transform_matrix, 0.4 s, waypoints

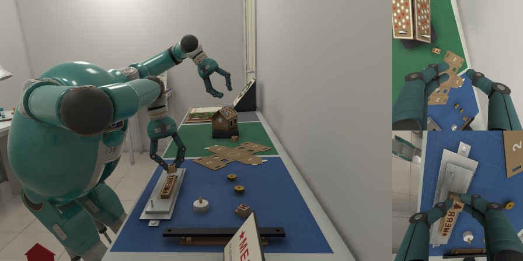R 391 -110 62, 16 2 -99, 86 50 15, 16, tips 0 -18 146, 12 13 146, -12 17 147. L 496 278 227, 56 5 -83, 82 -19 54, 32, tips 0 25 146, 12 -24 147, -12 -24 147. Base. Camera 691 -855 379, -27 93 -26, 96 26 -6
right matrix: -0.493 0.856 0.158 0.391 0.868 0.496 0.021 -0.110 -0.060 0.147 -0.987 0.062; gripper: 0.016; thumb: 0.000 -0.018 0.146; index: 0.012 0.013 0.146; middle: -0.012 0.017 0.147
left matrix: 0.133 0.816 0.562 0.496 0.980 -0.194 0.051 0.278 0.151 0.544 -0.825 0.227; gripper: 0.032; thumb: 0.000 0.025 0.146; index: 0.012 -0.024 0.147; middle: -0.012 -0.024 0.147
base: 0.000 0.000 0.000

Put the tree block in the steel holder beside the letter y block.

right matrix: -0.497 0.855 0.146 0.389 0.866 0.500 0.021 -0.110 -0.056 0.137 -0.989 0.043; gripper: 0.012; thumb: 0.000 -0.016 0.146; index: 0.012 0.014 0.146; middle: -0.012 0.014 0.146
left middle: -0.012 -0.023 0.147
